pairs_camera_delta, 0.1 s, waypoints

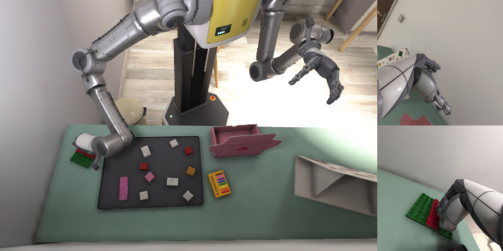R -464 112 946, -32 37 87, -87 -48 -12, 0, tips 23 48 87, 18 52 135, 7 47 81, -11 43 71. L 379 -114 641, -55 81 -22, -83 -48 30, 104, tips 9 10 133, 25 -112 135, 6 -113 135, -11 -113 131. Base. Camera 943, 5 -45 -89

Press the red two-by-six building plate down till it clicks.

R: position x=-2 y=+1 z=+2 rotation rx=+0.1 ry=+1.5 rz=-0.3 thumb thumb_x=+0 thumb_y=-1 thumb_z=+1 index index_x=+0 index_y=-1 index_z=-1 middle middle_x=+0 middle_y=-1 middle_z=+0 ring ring_x=+0 ring_y=+0 ring_z=+0 | L: position x=-4 y=+4 z=-2 rotation rx=+0.1 ry=+0.2 rz=-0.1 | base forward=+0 left=-1 turn_left=+0.0
